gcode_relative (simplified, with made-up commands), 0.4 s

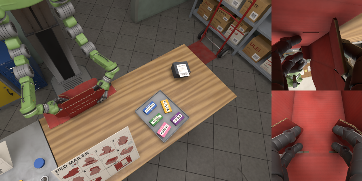R 605 -90 889, -3 72 -70, 100 4 0, 58, tips 19 -37 147, 18 38 147, -18 38 146, -18 -38 147. L 652 104 884, 32 -77 -55, 94 31 11, 56, tips 18 36 147, 18 -36 146, -18 -35 146, -18 36 147. Base. Camera 1222 31 2009, -37 28 -88, 53 84 4

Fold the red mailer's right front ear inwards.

T1 G91 G1 X2.9 Y-52.4 Z3.5 A0.0 B0.0 C0.0 S59.5
T1 M100 (thumb) -0.4 1.0 -1.2
T1 M100 (index) 0.0 -0.3 -1.0
T2 G91 G1 X0.1 Y0.4 Z-0.1 A0.0 B0.0 C0.0 S55.8
